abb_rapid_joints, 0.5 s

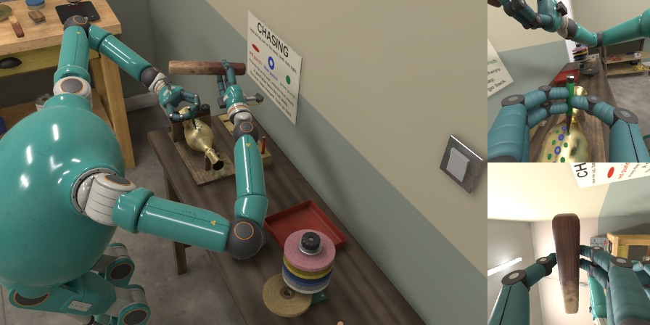R joints 90 63 -42 115 -2 12 -85, 508 36 358, 15 94 29, 2 29 -96, 26, tips 0 -23 145, 12 21 146, -12 21 146. L joints 116 105 -103 135 -146 -27 -59, 427 110 178, 25 -96 -12, -94 -21 -27, 1, tips 0 11 129, 12 -8 130, -12 -8 130. Torso joints 337. Base. Camera 3 -1144 1092, 33 69 -64, 90 -43 1
T_ROB_R: MoveAbsJ [89.9,63.4,-41.8,115.0,-2.4,11.5,-85.1], vmax, fine, tool0;
T_ROB_R: g_MoveTo 26.2;
T_ROB_R: Set_thumb [0.0,-22.8,144.9];
T_ROB_R: Set_index [11.5,20.6,146.0];
T_ROB_R: Set_middle [-11.5,20.5,146.0];
T_ROB_L: MoveAbsJ [115.6,105.0,-103.1,134.9,-146.1,-26.5,-58.9], vmax, fine, tool0;
T_ROB_L: g_MoveTo 1.4;
T_ROB_L: Set_thumb [0.0,10.5,129.1];
T_ROB_L: Set_index [11.5,-8.1,129.9];
T_ROB_L: Set_middle [-11.5,-7.9,130.2];
Set_torso [337.4];
Set_base [0.0,0.0,0.0];

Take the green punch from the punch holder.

T_ROB_R: MoveAbsJ [93.1,61.6,-44.7,110.5,-3.0,17.3,-84.3], vmax, fine, tool0;
T_ROB_R: g_MoveTo 11.5;
T_ROB_R: Set_thumb [0.0,7.2,131.0];
T_ROB_R: Set_index [11.5,-4.5,135.2];
T_ROB_R: Set_middle [-11.5,-4.5,135.1];
T_ROB_L: MoveAbsJ [115.9,105.7,-102.9,134.9,-147.4,-28.1,-56.9], vmax, fine, tool0;
T_ROB_L: g_MoveTo 0.0;
T_ROB_L: Set_thumb [0.0,-6.7,116.6];
T_ROB_L: Set_index [11.5,5.8,121.2];
T_ROB_L: Set_middle [-11.5,7.0,119.4];
